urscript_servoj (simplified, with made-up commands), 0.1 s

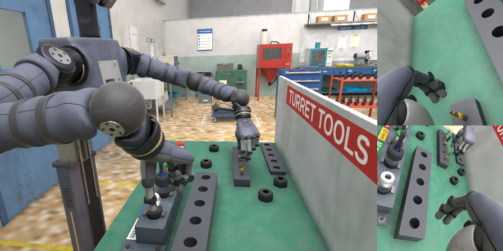R joints 40 70 -31 83 109 -86 -70, 481 -427 229, 0 0 -100, 26 97 0, 60, tips 15 9 125, 23 84 126, 6 84 126, -10 40 66, -21 39 60. L joints 67 29 -80 75 90 -51 -32, 599 58 114, 0 0 -100, -34 94 0, 42, tips 15 -18 124, 24 -75 125, 6 -75 125, -10 -40 66, -21 -39 60. Torso joints 812. Base. Camera 646 -811 494, -27 92 -29, 96 27 -4
right: servoj([0.7018, 1.2276, -0.5356, 1.4563, 1.8952, -1.5049, -1.2161])
right: rq_move(97)
right: set_thumb([0.015, 0.009, 0.125])
right: set_index([0.023, 0.084, 0.126])
right: set_middle([0.006, 0.084, 0.126])
right: set_ring([-0.010, 0.040, 0.066])
right: set_little([-0.021, 0.039, 0.060])
left: servoj([1.1700, 0.5015, -1.3885, 1.3042, 1.5693, -0.8861, -0.5666])
left: rq_move(144)
left: set_thumb([0.015, -0.018, 0.124])
left: set_index([0.024, -0.075, 0.125])
left: set_middle([0.006, -0.075, 0.125])
left: set_ring([-0.010, -0.040, 0.066])
left: set_little([-0.021, -0.039, 0.060])
set_torso([0.812])
set_base([0.000, 0.000, 0.0000])

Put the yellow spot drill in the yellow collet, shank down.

right: rq_move(96)
right: set_index([0.023, 0.083, 0.126])
right: set_ring([-0.010, 0.040, 0.065])
right: set_little([-0.021, 0.039, 0.059])
left: servoj([1.1521, 0.4911, -1.3908, 1.2885, 1.5613, -0.8711, -0.5772])
left: rq_move(169)
left: set_thumb([0.015, -0.023, 0.124])
left: set_index([0.024, -0.071, 0.125])
left: set_middle([0.006, -0.071, 0.125])
left: set_little([-0.021, -0.039, 0.059])
set_base([0.000, 0.000, -0.0003])
